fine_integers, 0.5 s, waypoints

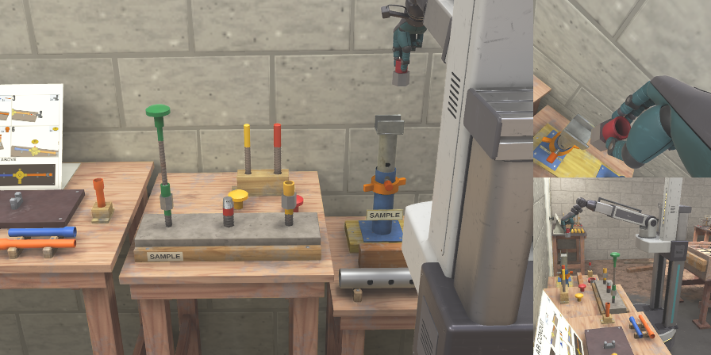R 731 109 1142, -1 -1 -100, 100 4 -1, 22, tips 15 26 122, 25 63 123, 7 63 123, -8 29 64, -17 31 57. Base. Camera -830 449 1566, 90 1 -43, 0 -100 -2
73054,10897,114238,21692,22687,-255,2220,1538,2555,12182,2453,6270,12283,667,6280,12276,-808,2875,6441,-1691,3061,5665,0,0,0

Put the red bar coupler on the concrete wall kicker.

68615,19840,111434,17549,26102,-168,749,1647,4455,11582,2267,5311,12047,605,5314,11856,-865,2923,6247,-1613,3055,5763,-1,-7,1
